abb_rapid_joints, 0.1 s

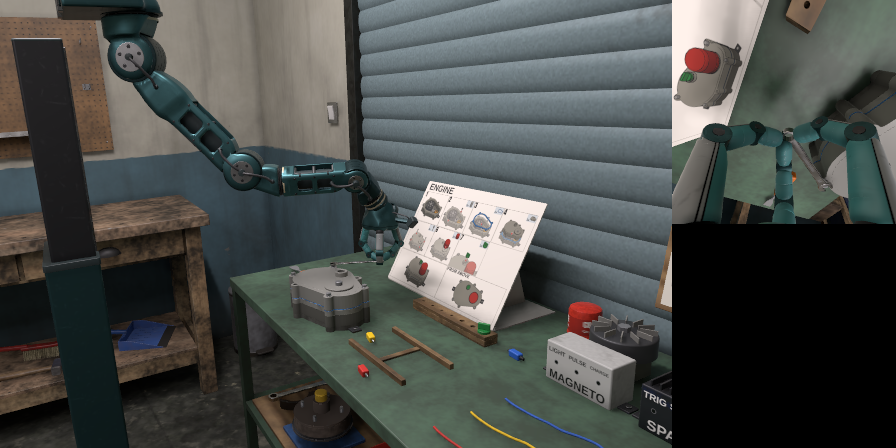R joints 26 34 58 20 -57 153, 583 -198 93, -1 5 -100, -100 5 1, 9, tips 0 -11 136, 18 10 136, -6 3 136. Torso joints 833. Base. Camera -107 -1333 520, 44 87 -24, 89 -46 -5
MoveAbsJ [25.5,33.6,57.8,19.5,-56.5,152.8], vmax, fine, tool0;
g_MoveTo 9.0;
Set_thumb [0.0,-10.9,135.5];
Set_index [17.7,10.2,136.1];
Set_middle [-6.1,3.5,136.3];
Set_torso [833.4];
Set_base [0.0,0.0,0.0];

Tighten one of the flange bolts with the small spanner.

MoveAbsJ [26.4,33.0,58.9,18.0,-56.3,155.5], vmax, fine, tool0;
g_MoveTo 0.0;
Set_thumb [1.0,-1.9,128.5];
Set_index [-6.3,3.2,119.1];
Set_middle [11.9,-1.5,120.3];
